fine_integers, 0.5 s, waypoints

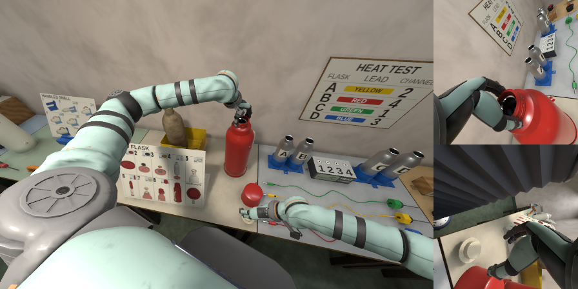R 307 0 118, 36 23 -91, -55 84 0, 60, tips 13 3 104, 17 75 105, 3 75 105. L 540 159 357, 0 1 -100, -93 37 0, 52, tips 13 -8 105, 18 -73 105, 4 -72 105. Base. Head 27 47. Camera 80 37 742, 59 31 -75, 45 -89 -1
30654,46,11808,-7749,26036,1722,5952,1256,324,10449,1742,7534,10546,294,7538,10497,53991,15935,35694,-17584,26023,94,5214,1328,-799,10456,1821,-7315,10536,358,-7230,10537,0,0,0,4657,8179

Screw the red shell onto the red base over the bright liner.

30677,24,11810,-7750,26041,1714,5990,1267,294,10448,1739,7552,10544,297,7555,10499,54108,15965,35479,-2015,31345,85,3741,1666,-5493,8662,1690,-3941,9739,442,-5332,10115,-5,1,4,4652,8178
